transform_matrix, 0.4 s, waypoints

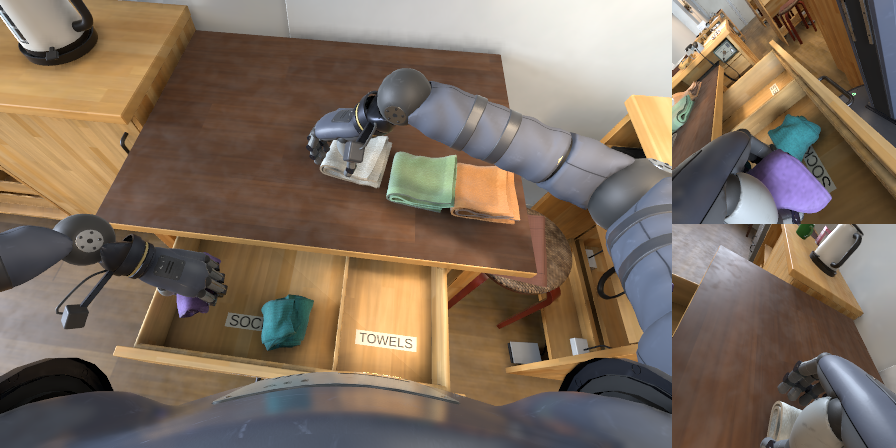R 519 6 886, -1 1 -100, 53 85 0, 50, tips 15 14 125, 21 79 125, 4 79 125, -13 80 122, -28 82 109. L 284 253 783, 0 0 -100, 13 99 0, 25, tips 15 -24 124, 21 -62 125, 4 -65 125, -13 -59 122, -27 -60 110. Base. Head 0 62. Camera 115 0 1397, 47 0 -88, 0 -100 0
right matrix: -0.848 0.529 -0.012 0.519 0.529 0.849 0.010 0.006 0.016 0.002 -1.000 0.886; gripper: 0.050; thumb: 0.015 0.014 0.125; index: 0.021 0.079 0.125; middle: 0.004 0.079 0.125; ring: -0.013 0.080 0.122; little: -0.028 0.082 0.109
left matrix: -0.992 0.129 -0.001 0.284 0.129 0.992 -0.003 0.253 0.001 -0.004 -1.000 0.783; gripper: 0.025; thumb: 0.015 -0.024 0.124; index: 0.021 -0.062 0.125; middle: 0.004 -0.065 0.125; ring: -0.013 -0.059 0.122; little: -0.027 -0.060 0.110
base: 0.000 0.000 0.000
head: 0.000 1.082

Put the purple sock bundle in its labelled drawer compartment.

right gripper: 0.051; thumb: 0.015 0.013 0.125; index: 0.021 0.080 0.125
left matrix: -0.992 0.129 -0.001 0.280 0.129 0.992 -0.002 0.253 0.000 -0.002 -1.000 0.724; gripper: 0.024; thumb: 0.015 -0.025 0.124; ring: -0.013 -0.058 0.121
